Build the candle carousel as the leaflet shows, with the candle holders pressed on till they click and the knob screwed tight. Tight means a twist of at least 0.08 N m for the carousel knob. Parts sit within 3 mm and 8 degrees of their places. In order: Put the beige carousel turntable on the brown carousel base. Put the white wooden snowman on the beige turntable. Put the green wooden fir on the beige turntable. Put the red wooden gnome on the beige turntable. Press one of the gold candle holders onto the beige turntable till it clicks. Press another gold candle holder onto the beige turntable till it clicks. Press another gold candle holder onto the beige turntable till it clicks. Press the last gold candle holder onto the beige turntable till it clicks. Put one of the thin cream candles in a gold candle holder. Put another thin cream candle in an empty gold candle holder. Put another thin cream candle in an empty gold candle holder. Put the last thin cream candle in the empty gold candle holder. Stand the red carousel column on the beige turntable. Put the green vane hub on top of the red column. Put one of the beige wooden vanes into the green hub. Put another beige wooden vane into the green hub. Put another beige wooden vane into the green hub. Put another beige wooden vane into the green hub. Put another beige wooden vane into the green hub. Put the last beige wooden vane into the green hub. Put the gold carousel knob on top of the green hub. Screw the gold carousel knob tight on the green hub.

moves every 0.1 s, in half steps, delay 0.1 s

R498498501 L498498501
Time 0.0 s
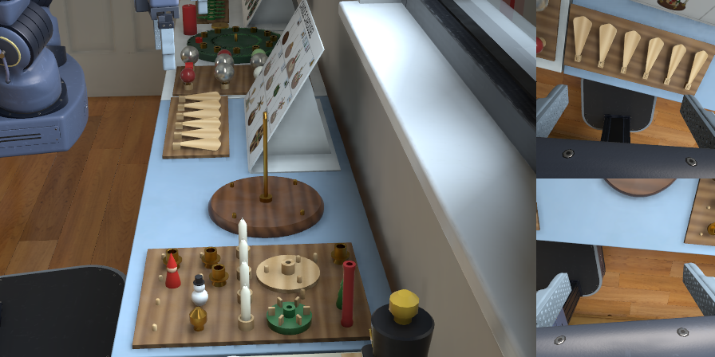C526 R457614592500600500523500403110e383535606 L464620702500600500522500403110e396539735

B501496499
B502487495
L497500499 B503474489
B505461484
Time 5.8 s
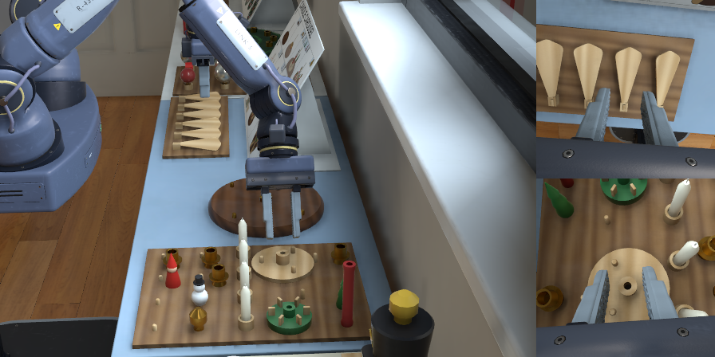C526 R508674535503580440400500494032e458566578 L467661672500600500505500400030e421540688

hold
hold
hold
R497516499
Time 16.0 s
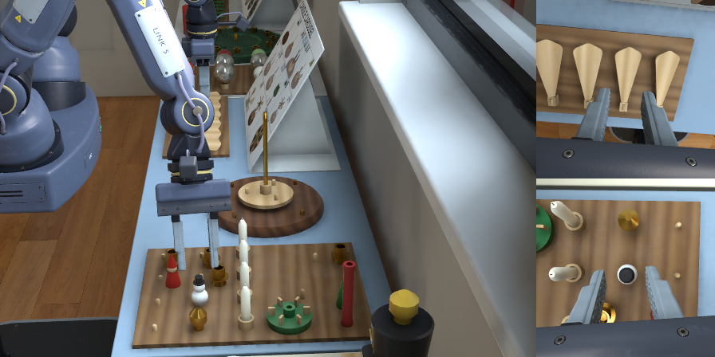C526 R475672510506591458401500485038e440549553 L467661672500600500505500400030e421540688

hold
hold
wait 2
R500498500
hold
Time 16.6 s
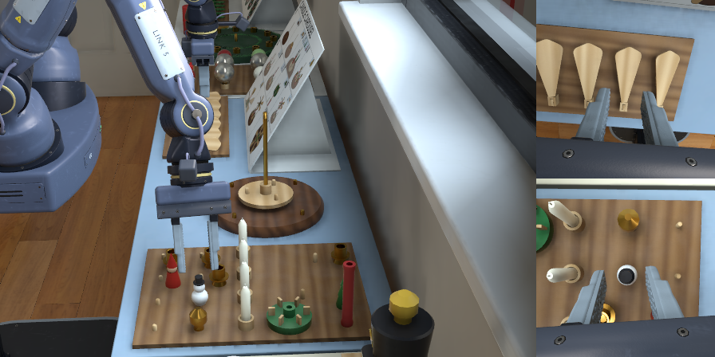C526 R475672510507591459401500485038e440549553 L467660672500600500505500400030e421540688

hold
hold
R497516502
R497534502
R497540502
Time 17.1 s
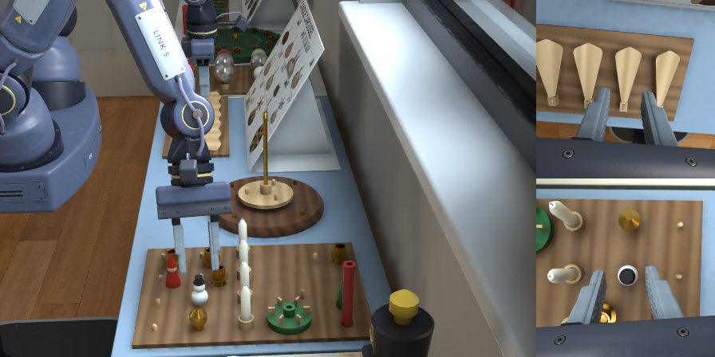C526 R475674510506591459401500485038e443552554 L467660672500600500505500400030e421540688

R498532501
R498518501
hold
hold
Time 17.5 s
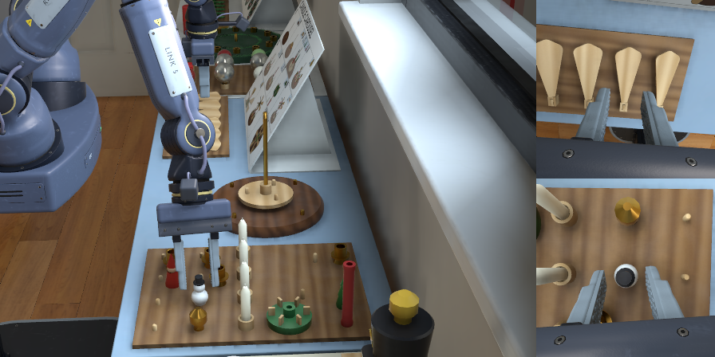C526 R475680510506591459401500485038e448555556 L467661672500600500505500400030e421540688

R498498501500500500475
hold
hold
hold
hold
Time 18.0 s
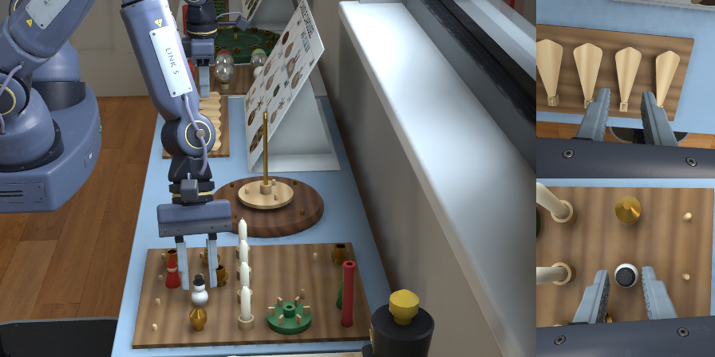C526 R475680510506591459401500484018e448555556 L467660672500600500505500400030e421540688

hold
R497496499
R497482499
R498470501
R498468501
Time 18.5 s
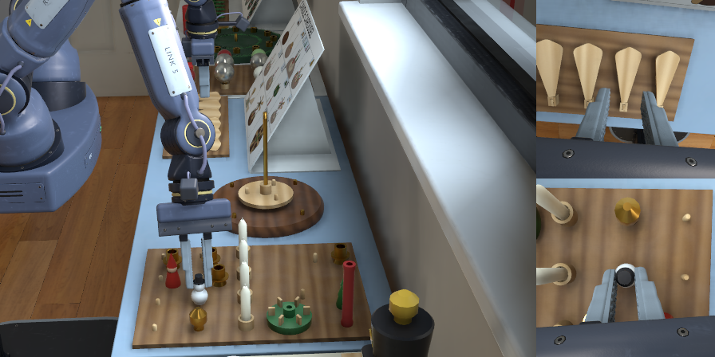C526 R475678510506591459401500485017e445553555 L467661672500600500505500400030e421540688

R498474501
hold
R498494501
hold
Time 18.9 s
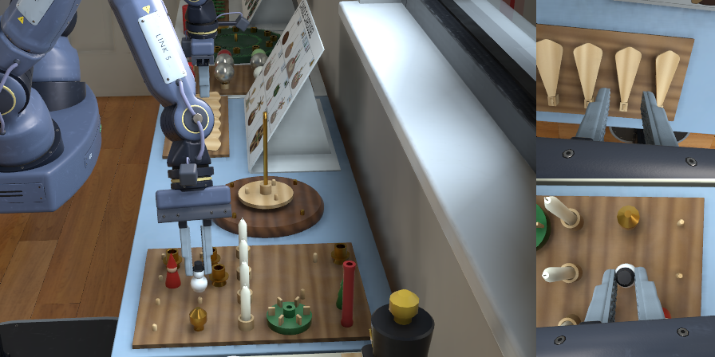C526 R475674510506591459401500484017e442550554 L467661672500600500505500400030e421540688

hold
R497488514
R495474529
R492462558e466470521
R492456584e460466530
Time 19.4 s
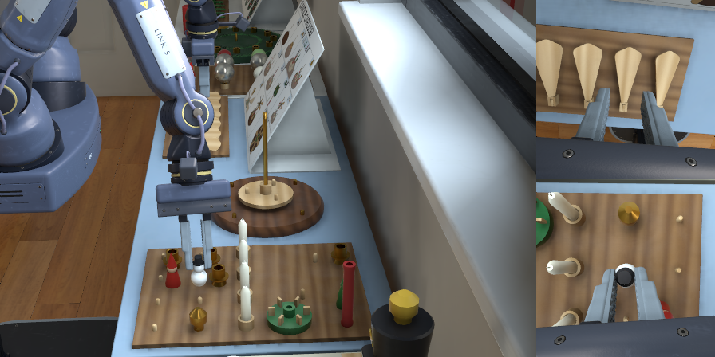C526 R475670514506591459401500485017e437547556 L467661672500600500505500400030e421540688

R493460604e464468540
R492468614e472476546
R493478623e480484551
R493484623e488492552
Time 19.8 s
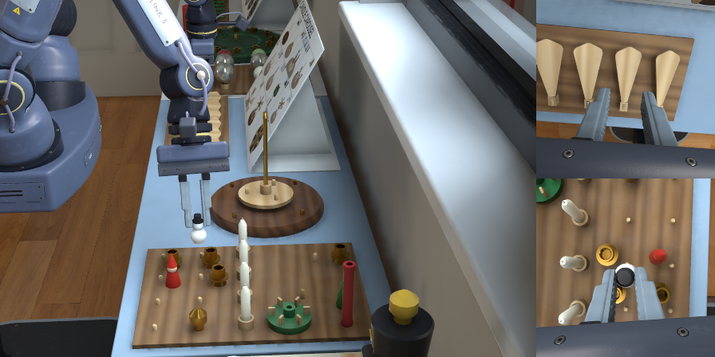C526 R474663536507591458401500484017e431541566 L467661672500600500505500400030e421540688

R496490624500500500500e497498554
R500494623
R508496625
R516496625
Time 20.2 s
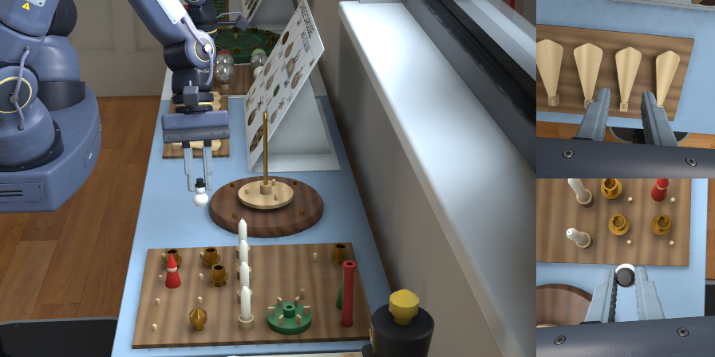C526 R474661562507590458401500484017e431541578 L467660672500600500505500400030e421540688

R527498618
R541500614
R562504605
R576506594
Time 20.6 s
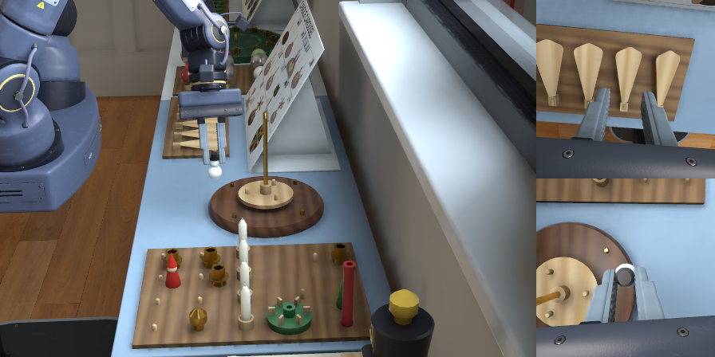C526 R481661587506591458401500485017e436547591 L467661672500600500505500400030e421540688

R586512571
R586518554e556558528
R574526524
R556530495
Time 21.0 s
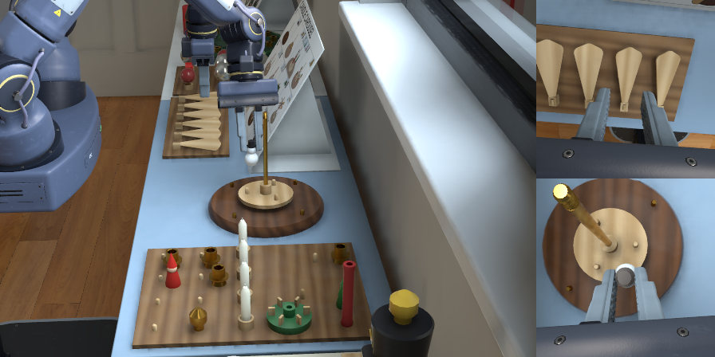C526 R498664601506591458401500485017e446558598 L467661672500600500505500400030e421540688

R532524480
R512516478
R503506486
hold
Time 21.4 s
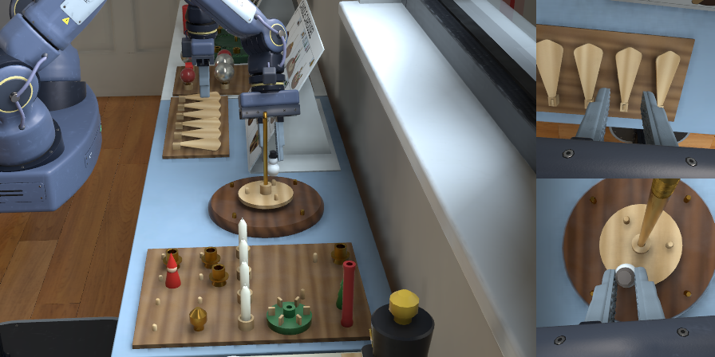C526 R504669598507591458401500485017e450561597 L467661672500600500505500400030e421540688

hold
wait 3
R498500497
hold
hold
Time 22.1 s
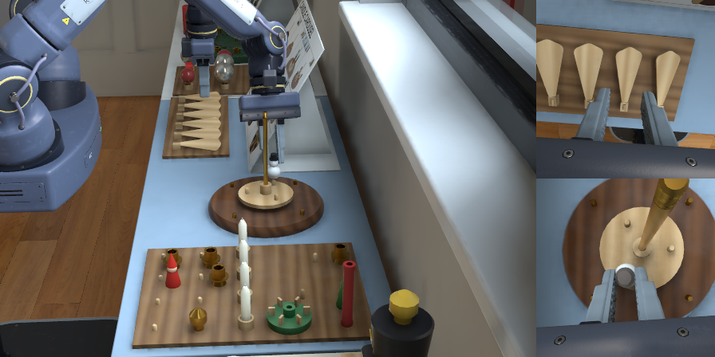C526 R505669598507591458401500484017e450561597 L467661672500600500505500400030e421540688

hold
R499500498
R499504498
R499510498
R497514499
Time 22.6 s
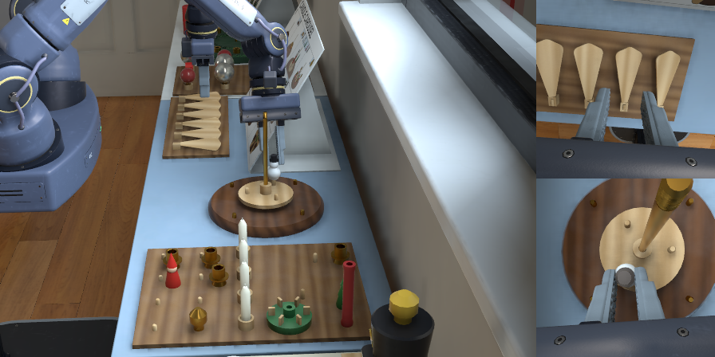C526 R505670597507591458401500484017e450562597 L467661672500600500505500400030e421540688

R497516499
R499514498
R499508498
hold
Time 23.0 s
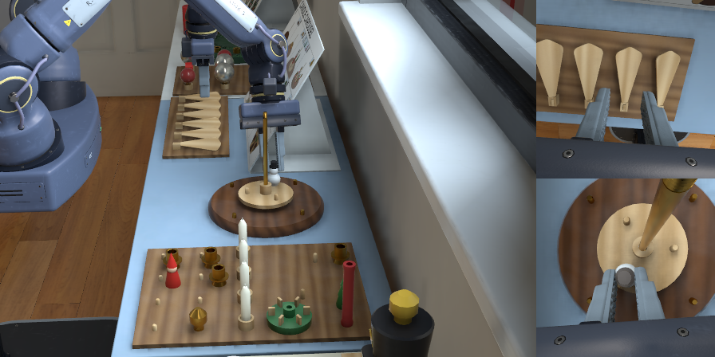C526 R505673597507591458401500485017e451564598 L467661672500600500505500400030e421540688

hold
hold
R497498499500500500521
hold
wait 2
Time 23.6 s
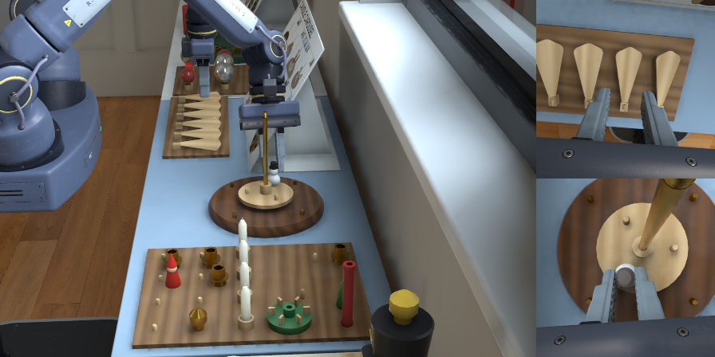C526 R504673597507591458401500484028e451563598 L467661672500600500505500400030e421540688

hold
hold
R500490500
R502472499500498500500
R511446498500490500500
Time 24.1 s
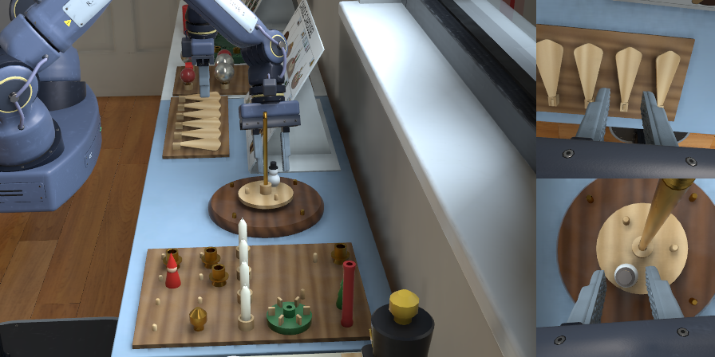C526 R505672597507591458401500484038e450562597 L467661672500600500505500400030e421540688

R524422497500478500500
R542412495500464500500
R558418491500450500500
R564438471500446500500
